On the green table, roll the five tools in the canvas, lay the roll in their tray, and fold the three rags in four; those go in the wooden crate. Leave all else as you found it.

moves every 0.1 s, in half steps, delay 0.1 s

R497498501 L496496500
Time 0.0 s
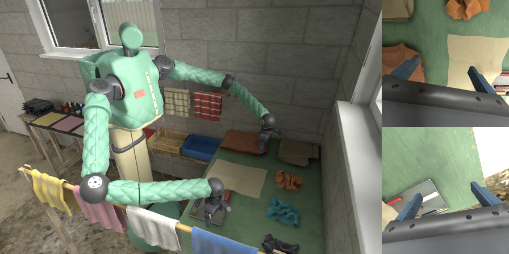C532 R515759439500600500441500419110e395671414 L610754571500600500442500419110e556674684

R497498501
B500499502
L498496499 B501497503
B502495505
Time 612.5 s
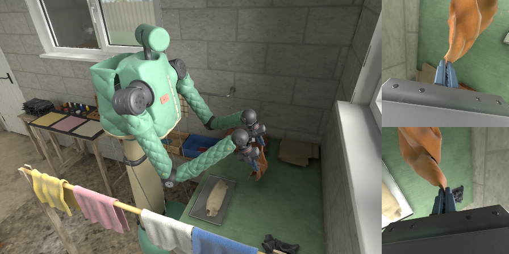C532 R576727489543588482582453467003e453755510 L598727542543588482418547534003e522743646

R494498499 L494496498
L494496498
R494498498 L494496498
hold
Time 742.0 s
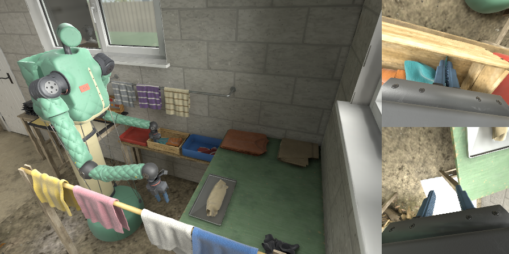C532 R446767475523597491590476463047e322750527 L392845719500600500407500538004e275743713

L498498499500500500497
hold
hold
hold
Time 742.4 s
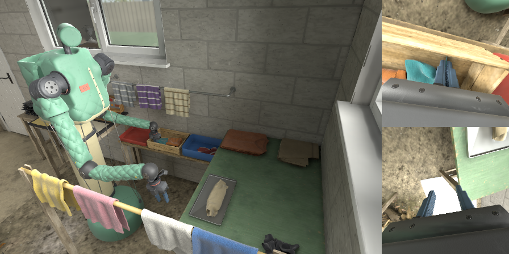C532 R446767475523597491590476463047e322750527 L392845719500600501407500538003e275743713

L496490500
L493484501498500499504
L492482503
L490486502500500500500
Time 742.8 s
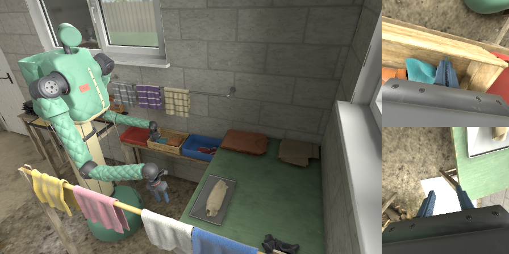C532 R446767475523597491590476463047e322750527 L391843719500600500407500538003e273742714

L488490502
L486496503
L482498505e492496494
L478500506
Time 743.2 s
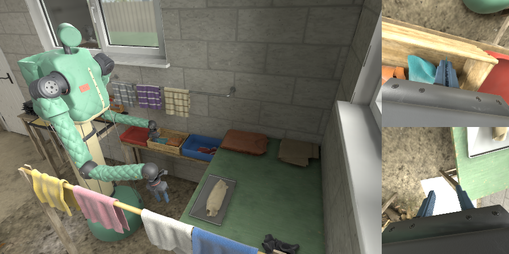C532 R446767475523597491590476463047e322749527 L388842720500600500407500538003e271741714

L481498505
L483500504
L488506502
L492510499
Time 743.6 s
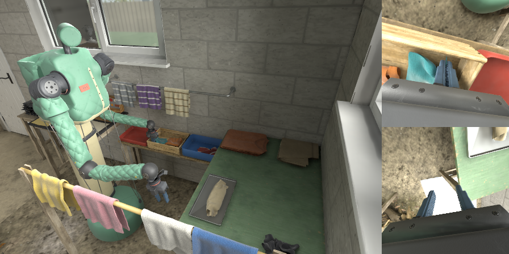C532 R446767475523597491590476463047e322749528 L385842721500600500407500538003e269740714

L496506498
hold
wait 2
L500498500500500500512
hold
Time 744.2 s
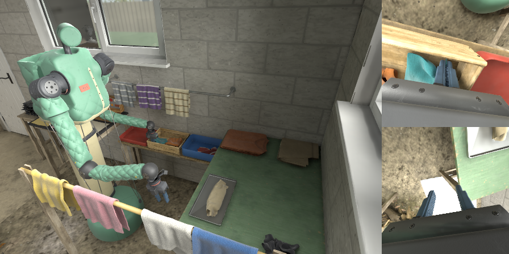C532 R446767475523597491590476463047e322749528 L385844720500600500407500538003e269740714

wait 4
L500498500
hold
L501494498
L501492498
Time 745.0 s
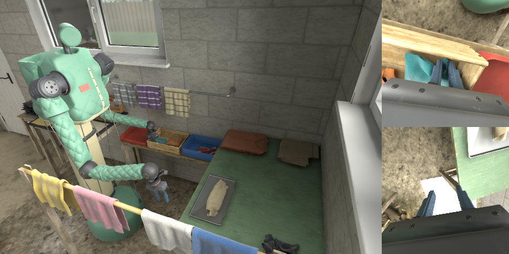C532 R446767475523597491590476463047e322749528 L385844720500600500407500538015e269740714

L500488500
L498482499
L499476497
L499472497e497500497
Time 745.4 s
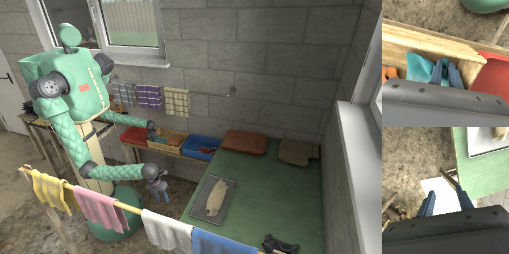C532 R446767475523597491590476463047e322749528 L385842720500600500407500538015e269740714

L501470498
L499470497
L502466496505500498500
L504460495518498493500
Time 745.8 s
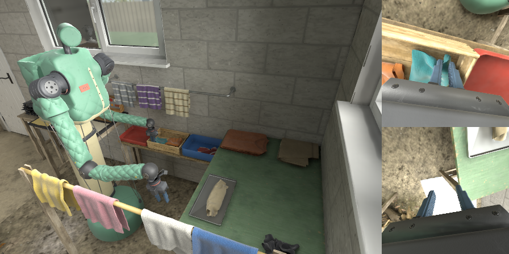C532 R446767475523597491590476463047e322749527 L386836720500600500407500538015e267739715

L508452491527496488500e480502465
L513446486530496487500e480504455
L517442481530498487500e487506455
L518440477530498487500
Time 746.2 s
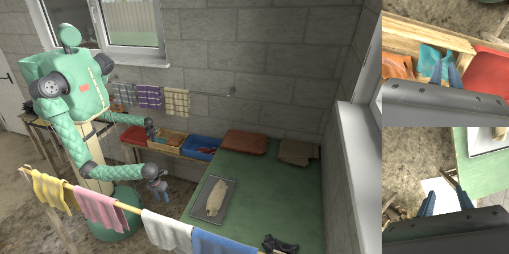C532 R446767475523597491590476463047e322750527 L388827718507599516407501536015e263738709

L521442476532496487500
L526446476532496486500
L532446472533496484500
L535448469530496485500
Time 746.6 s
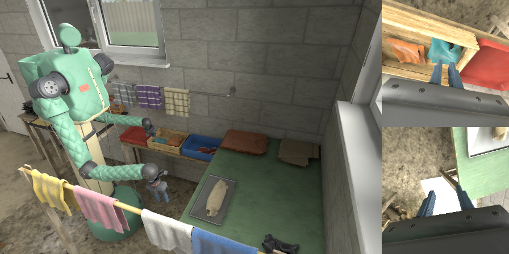C532 R446767475523597491590476463047e322749527 L393814712516590540406502534015e261740698

L538446466530496485500
L541448465533496484500e531522468
L534458471525496487500e529518482
L519478486514498493500
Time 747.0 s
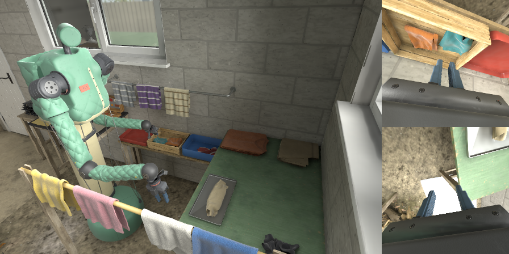C532 R446767475523597491590476463047e322749528 L401804705524577560405505532015e265744692

hold
hold
hold
hold
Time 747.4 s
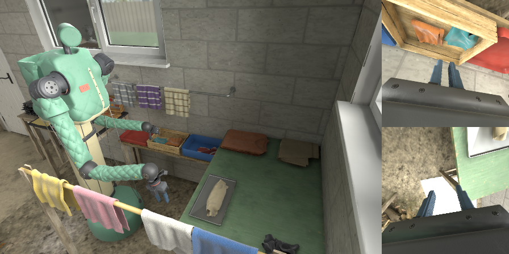C532 R446767475523597491590476463047e322749528 L403802704525574562405506531015e266744691

hold
L499500502
hold
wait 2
L493508510494490493540
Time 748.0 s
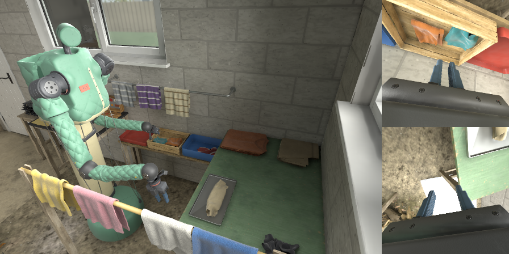C532 R446767475523597491590476463047e322749528 L403802704525574562405506532015e266744692

L489518519488480486540e501500503
L486522522487474484540e502498520
L488522523487474484540e502500510
L491522522487474484540e498502488
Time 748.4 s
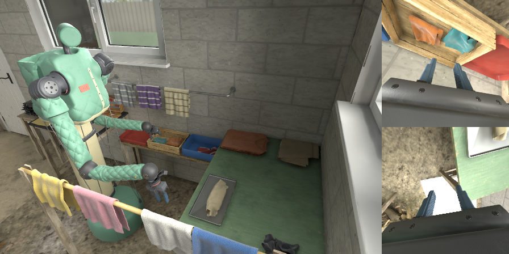C532 R446767475523597491590476463047e322749527 L401806708523576560403516517062e265743693

L489520519487476484540e499500497
L489520521487476484500e501498518
L490520524487476484500e501498509
L492520523488474482500e500502485
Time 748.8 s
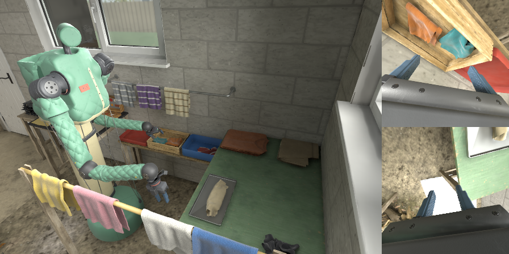C532 R446767475523597491590476463047e322749527 L399810711522579558404527501110e264743694

L491518520487474484500e498502475
L491518520487476484500e501502498
L491518520487474484500e501498518
L492518523487474486500e505502509
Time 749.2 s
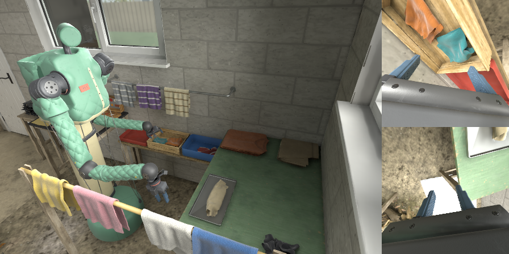C532 R446767475523597491590476463047e322749527 L398815716521581554410538478110e263742693

L492518525486474487500
L492518523487474490500
L493516521487474490500e508504501
L494516519487476490500e509500525
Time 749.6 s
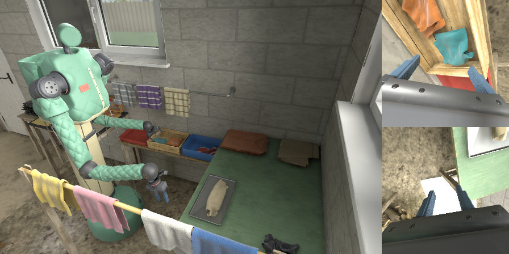C532 R446767475523597491590476463047e322749528 L396819721519585550420543458110e264743691

L494518524487476490500e508502517
L494516524487474490500e508508491
L494516524486474487500e510508482
L495514522488474488500e509504504
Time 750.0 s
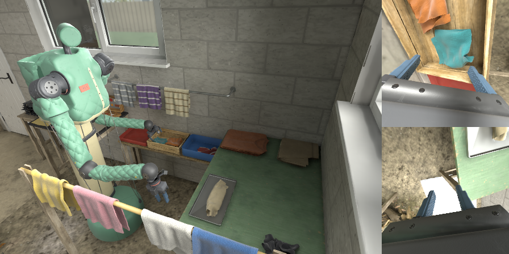C532 R446767475523597491590476463047e322750527 L395823726516588545433543440110e265743692

L494514519487474490500e509500524
L496516520487474490500e510504513
L497516523487476490500
L496516520487482494500
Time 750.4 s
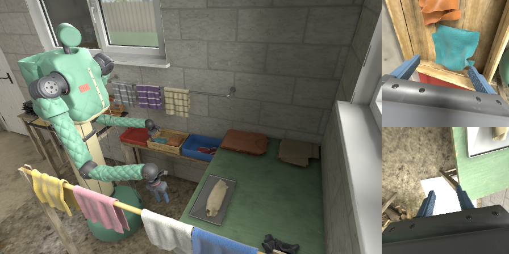C532 R446767475523597491590476463047e322750527 L395827730515591539449541425110e266744693

L495514517487490501500
L497514518486494503500
L497512518488494503500
L495514517488494503500
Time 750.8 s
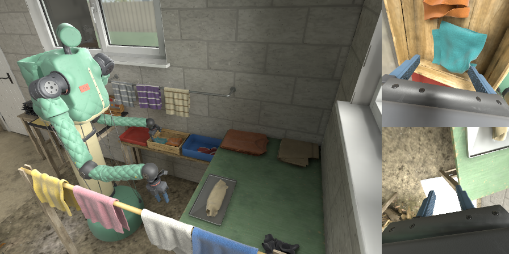C532 R446767475523597491590476463047e322750527 L394830734513594532455534417110e268745696

L496514515488494503500
L497514516488494503500
L497514516488494503500
L497512516488494503500
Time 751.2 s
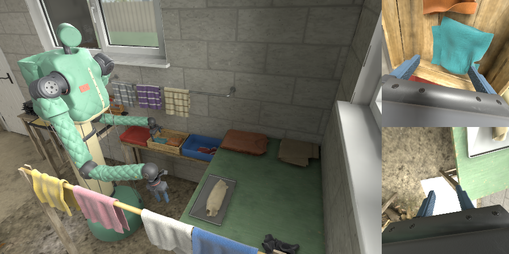C532 R446767475523597491590476463047e322750527 L394834737509597524458525413110e271745699

L496512514488494503500
L496514514488494503500
L497512516488494502500
L498506510
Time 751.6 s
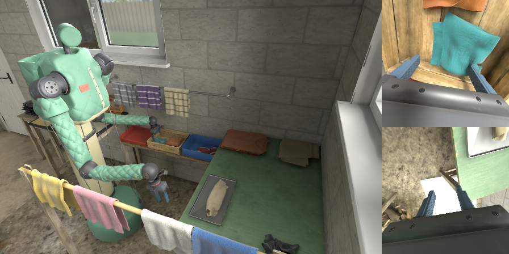C532 R446767475523597491590476463047e322750527 L393836739506599516461517409110e273746701

hold
L498498499498500499500
hold
L498496499500500500500
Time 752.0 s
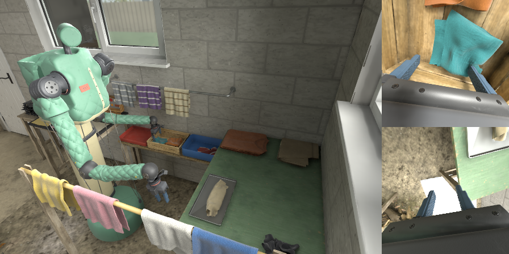C532 R446767475523597491590476463047e322750527 L393838741505599513463514408110e274746702

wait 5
L498498499
hold
hold
L499498502499500502460
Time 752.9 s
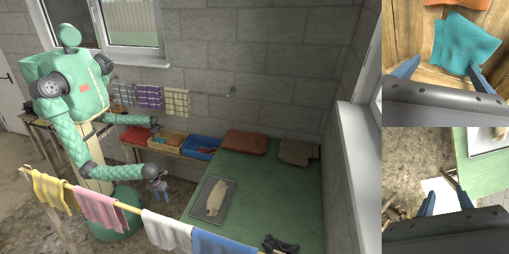C532 R446767475523597491590476463047e322750527 L393837741505599513463514408110e274746702

L499498502497500501460
L501498503496500500460
L499500502496500500460
L498500504497500501469
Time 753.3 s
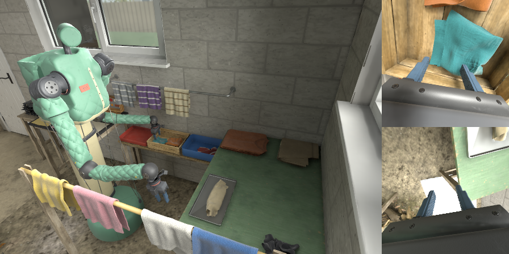C532 R446767475523597491590476463047e322750527 L394837741505599511463512408070e274746703

L499500502497500501500
L499498502497500501500
L499500502497500501500
L497502501495500502500
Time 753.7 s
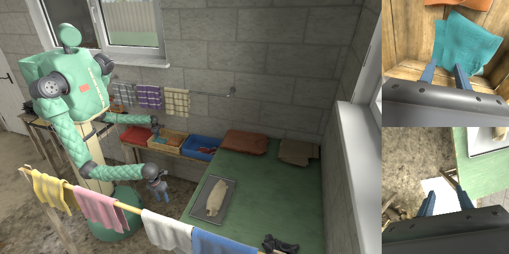C532 R446767475523597491590476463047e322750527 L394838742504600509463509408040e276746704

L500504500495500502500
L500506500495500502500
L498510499495500502500
L498514499495500502500
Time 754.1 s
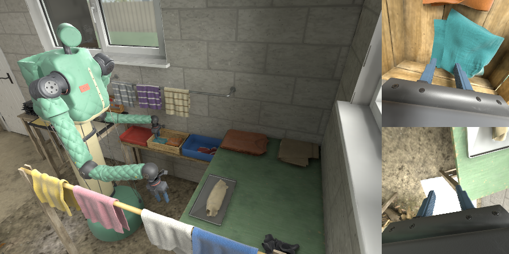C532 R446767475523597491590476463047e322750527 L394840742502600505462505407040e277747705

L498516499495500502500
L496516498495500502500
L496516498495500502500
hold
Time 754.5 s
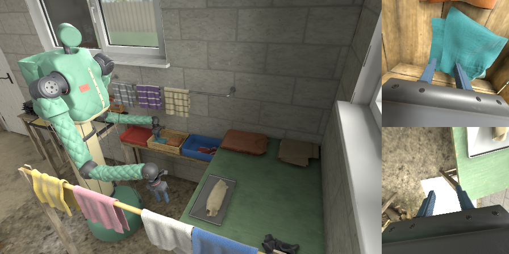C532 R446767475523597491590476463047e322750527 L393843741500600501462501407040e279747706

L498502499
hold
hold
L500498500500500500494
hold
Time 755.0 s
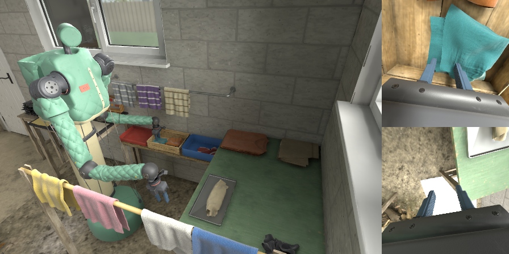C532 R446767475523597491590476463047e322750527 L393845741500600500462500407035e280747707

L498496499500500500494
L498496499
L498498499500500500494
hold
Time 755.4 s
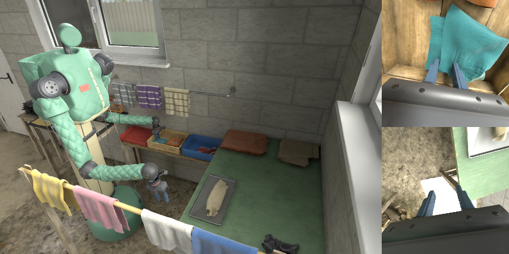C532 R446767475523597491590476463047e322750527 L394844741500600500462500407023e280747707

L497498501500500500494
hold
L498496499500500500494
hold
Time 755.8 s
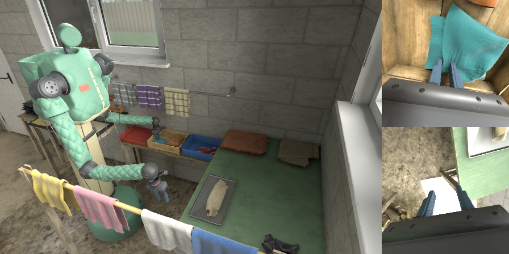C532 R446767475523597491590476463047e322750527 L393844741500600500462500407011e280748707

L498498499500500500497
hold
L500498500501500498497
hold
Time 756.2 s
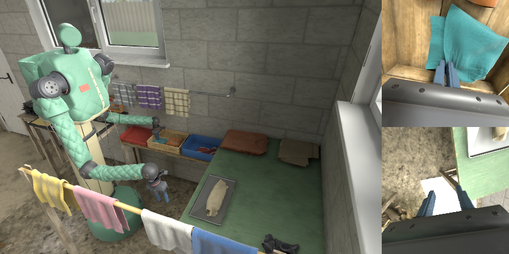C532 R446767475523597491590476463047e322750527 L394844741500600500462500407002e280747707

L497500501500500500500
hold
L498500499500500500497
hold
hold
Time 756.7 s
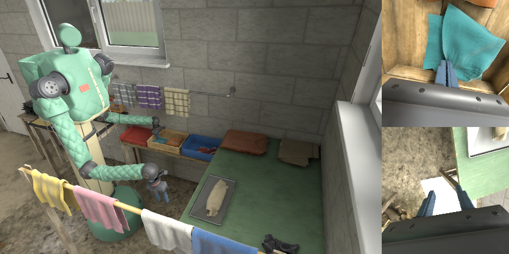C532 R446767475523597491590476463047e322750527 L394844741500600500462500407002e280747707

L500488500503500499504
L503480499506500496500e495500487
L503474497509500495500
L502474494511500496500
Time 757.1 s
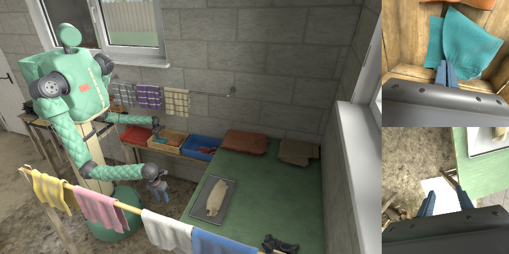C532 R446767475523597491590476463047e322750527 L394842741501600503462503407002e279747706

L502472494511500496500
L502474494508500497500
L501474494508500497500
L501476494509500495500
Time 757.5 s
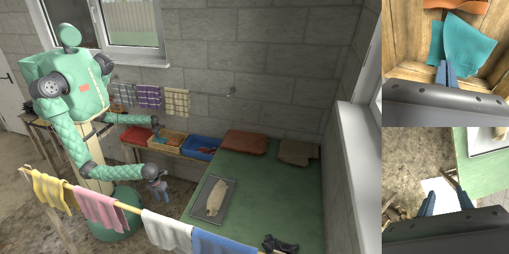C532 R446767475523597491590476463047e322749528 L395837740504599509463510408002e276747703

L501476492511500496500
L499476491511500496500
L499476491512500497500
L498476490513500495500
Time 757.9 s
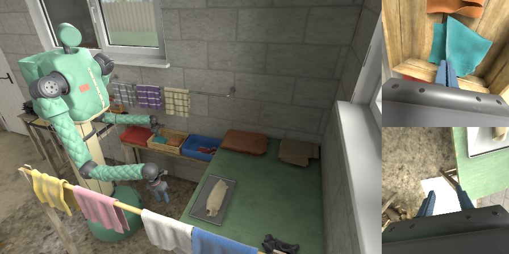C532 R446767475523597491590476463047e322749528 L395832738507598517463518409002e273746701

L498476488516500494500
L495476487517500492500
L496476485517500492500
L495476482516500494500
